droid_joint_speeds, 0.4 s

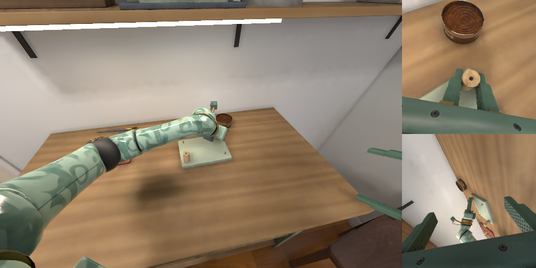R joints 51 91 -52 124 126 -25 -109, 491 -288 179, 60 65 -46, -51 -14 -85, 110. L joints 67 27 -64 89 53 -78 -113, 663 111 45, 65 -15 -74, -22 -97 0, 22. Torso joints 256. Base. Head 19 43. Camera 180 27 495, 69 24 -68, 32 -95 0

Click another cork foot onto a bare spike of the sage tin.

[0.00, 0.00, 0.00, 0.00, 0.00, 0.00, 0.00, 0.00, 0.01, 0.00, 0.00, 0.01, 0.02, -0.02, 0.01, 0.89, 0.001, 0.000, 0.000, 0.000, 0.00, 0.00]
